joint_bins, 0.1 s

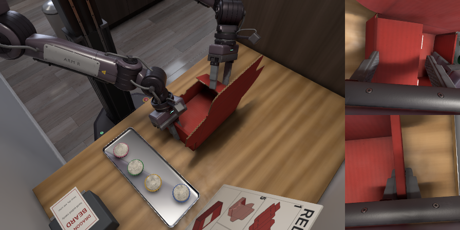R joints 13 10 -50 68 5 -52 45, 498 -50 821, 44 0 -90, 1 -100 1, 9. L joints 2 -2 15 84 -59 -56 49, 497 144 918, 34 -45 -83, 1 -88 48, 76. Torso joints 933. Base. Camera 743 -278 1448, -42 36 -84, 69 72 -4

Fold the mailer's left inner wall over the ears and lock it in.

128 128 128 128 128 128 128 17 127 129 125 129 133 129 125 83 128 128 128 128
